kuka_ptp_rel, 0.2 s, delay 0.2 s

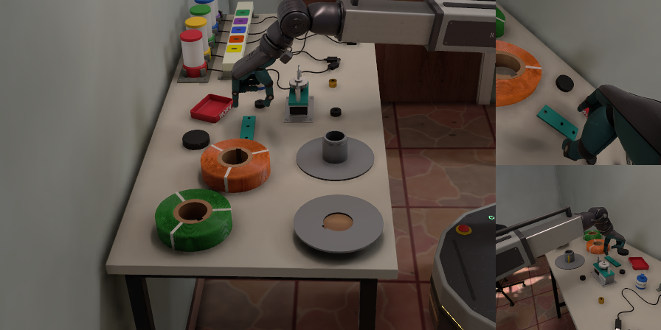R joints -6 99 185 -7 -64 12, 809 81 72, -3 0 -100, 100 -8 -3, 34, tips 15 11 122, 15 84 123, 6 36 86, -9 31 76, -17 31 66. Torso joints 489. Base. Camera 756 1606 954, 4 -82 -57, -100 0 -6

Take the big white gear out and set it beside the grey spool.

PTP_REL {A1 1.74, A2 2.02, A3 -30.3, A4 1.03, A5 -1.27, A6 -1.98}
GRIP(36.8)
SET_ring({ring_x 0.0, ring_y 0.0, ring_z 1.0})
